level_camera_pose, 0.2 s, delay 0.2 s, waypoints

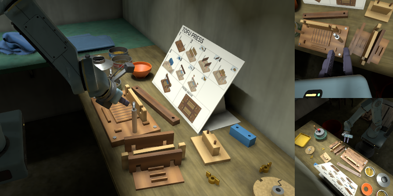R -72 467 711, 47 73 49, 72 1 -70, 24. Camera 669, 0 54 84, 100 0 0
R482617428547573549572501430024

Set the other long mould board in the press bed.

R480622413560573532547500412024
